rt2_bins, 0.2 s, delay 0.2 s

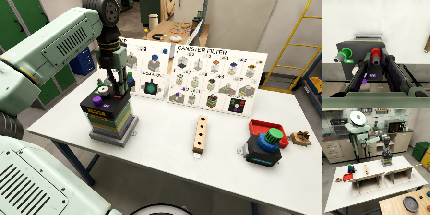R 702 157 224, 1 1 -100, -29 -96 -1, 22. Base. Head 0 44. Camera 238 0 559, 73 0 -69, 0 -100 0

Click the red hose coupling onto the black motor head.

0 128 128 124 128 128 128 253 128 128 128 128 128
